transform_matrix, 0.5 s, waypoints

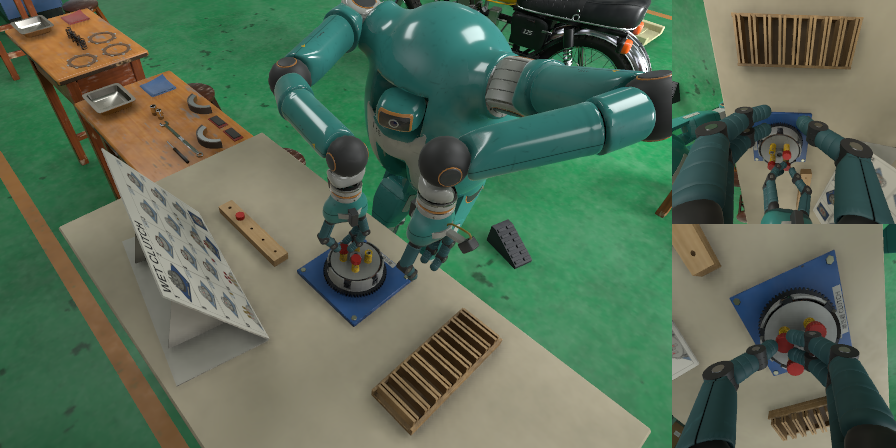R 442 159 111, 0 -1 -100, -95 31 0, 9, tips 0 -15 145, 12 10 146, -12 12 146. L 427 347 205, -1 1 -100, 100 -1 -1, 27, tips 0 23 145, 12 -22 146, -12 -22 146. Base. Camera 882 630 848, -46 -52 -72, -76 65 1
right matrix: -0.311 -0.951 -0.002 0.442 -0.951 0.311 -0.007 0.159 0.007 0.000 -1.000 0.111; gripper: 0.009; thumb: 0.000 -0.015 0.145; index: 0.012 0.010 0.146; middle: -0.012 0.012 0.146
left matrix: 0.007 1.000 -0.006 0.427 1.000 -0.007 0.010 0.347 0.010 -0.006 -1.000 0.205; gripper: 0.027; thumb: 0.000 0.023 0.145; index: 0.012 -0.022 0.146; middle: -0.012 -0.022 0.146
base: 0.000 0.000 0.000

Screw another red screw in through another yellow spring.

right matrix: -0.997 -0.071 0.000 0.441 -0.071 0.997 -0.005 0.159 0.001 -0.005 -1.000 0.110; gripper: 0.000; thumb: 0.000 -0.007 0.141; index: 0.012 0.004 0.144; middle: -0.012 0.003 0.143
left matrix: 0.007 1.000 -0.006 0.427 1.000 -0.007 0.010 0.348 0.010 -0.007 -1.000 0.205; gripper: 0.028; thumb: 0.000 0.024 0.145; middle: -0.012 -0.021 0.146
